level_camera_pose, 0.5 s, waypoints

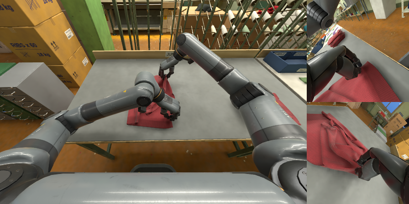R 83 427 513, 5 100 0, -100 5 -5, 0, tips 16 46 120, 24 58 124, 6 58 124, -13 53 121. L 78 445 241, 4 100 -2, -99 4 17, 0, tips 16 -43 120, 24 -58 125, 6 -57 124, -13 -56 121. Base. Head 0 53. Camera 482, 0 80 60, 100 0 0
R521607378505600500400505495000t500500500i500500500m500500500r500500500 L519611310504600498401504517000t500500500i500500500m500500500r500500500 B500500500 E500500

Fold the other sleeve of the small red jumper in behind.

R518603381509600500400509497000t505526485i498479491m500489495r500501500 L522611312503600498401503515025t500518503i501488500m500488501r499488500
